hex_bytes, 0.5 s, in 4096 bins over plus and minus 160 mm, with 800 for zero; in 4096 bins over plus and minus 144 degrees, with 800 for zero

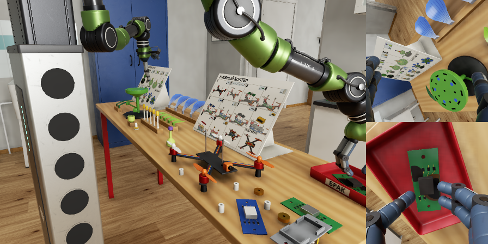R 474 313 615, 0 100 0, -100 0 1, 32, tips 0 -25 146, 12 23 147, -12 23 146. L -167 83 1363, 21 70 69, -21 72 -66, 126, tips 0 75 145, 12 -74 147, -12 -74 147. Base. Camera 1148, 0 27 96, 100 1 0

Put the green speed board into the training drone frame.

A19AC57D07FF800AACBF9800800800800800800800800800800800800800800800000800800800800800800800800800800800800
